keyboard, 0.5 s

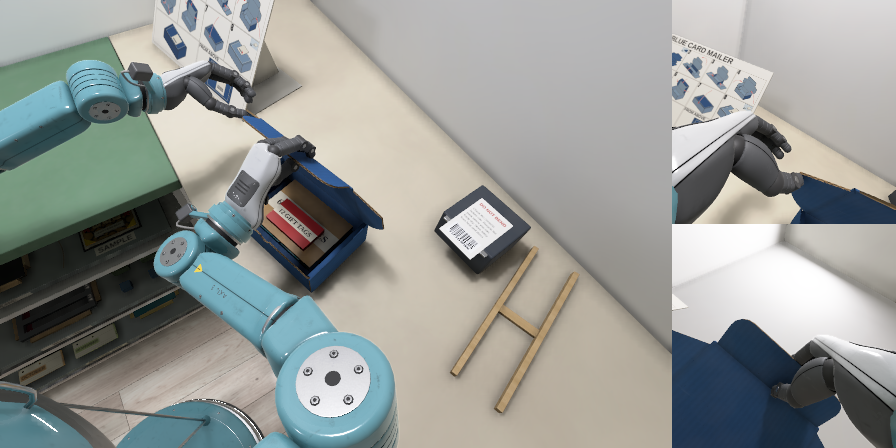R -43 426 372, 61 41 68, 27 -91 30, 0, tips 15 40 124, 21 52 125, 4 52 125. L -156 462 523, 86 50 -11, -13 0 -99, 34, tips 15 -22 125, 21 -71 125, 4 -71 125. Base. Camera 644, 2 86 51, 100 -2 0

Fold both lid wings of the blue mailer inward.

R> f4 w1 i11 l10 L> x1
